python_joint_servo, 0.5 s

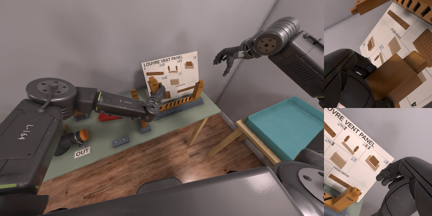R joints 66 77 -45 114 72 -72 29, 518 -352 1157, 14 1 -99, 99 9 14, 66, tips 13 0 104, 17 79 106, 4 79 105, -11 79 102, -23 77 91. L joints 89 11 -120 100 -6 -65 41, 586 -60 997, 92 25 -31, -28 96 -4, 38, tips 12 -13 104, 16 -65 105, 2 -64 105, -11 -64 102, -24 -62 91. Torso joints 768. Base. Head -10 52. Camera 128 -15 1431, 60 -11 -79, -18 -98 0
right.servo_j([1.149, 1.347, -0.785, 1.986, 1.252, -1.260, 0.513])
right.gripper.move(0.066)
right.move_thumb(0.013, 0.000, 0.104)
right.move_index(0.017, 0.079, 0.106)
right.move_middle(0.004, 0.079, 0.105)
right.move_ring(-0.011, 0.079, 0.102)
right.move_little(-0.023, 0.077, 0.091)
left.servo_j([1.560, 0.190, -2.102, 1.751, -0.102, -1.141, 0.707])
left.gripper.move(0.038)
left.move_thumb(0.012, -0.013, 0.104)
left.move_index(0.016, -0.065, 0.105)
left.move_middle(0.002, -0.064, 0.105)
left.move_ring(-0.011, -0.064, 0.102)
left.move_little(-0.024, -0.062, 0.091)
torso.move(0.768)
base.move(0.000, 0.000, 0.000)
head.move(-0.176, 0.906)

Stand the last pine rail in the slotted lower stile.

right.servo_j([1.146, 1.348, -0.786, 1.988, 1.251, -1.257, 0.514])
right.gripper.move(0.067)
right.move_thumb(0.013, -0.001, 0.105)
right.move_ring(-0.011, 0.080, 0.102)
right.move_little(-0.024, 0.080, 0.090)
left.servo_j([1.298, 0.140, -2.077, 1.603, -0.425, -1.196, 0.506])
left.gripper.move(0.023)
left.move_thumb(0.014, -0.059, 0.082)
left.move_index(0.018, -0.038, 0.098)
left.move_middle(0.003, -0.050, 0.101)
left.move_ring(-0.011, -0.058, 0.101)
left.move_little(-0.025, -0.059, 0.091)
torso.move(0.770)
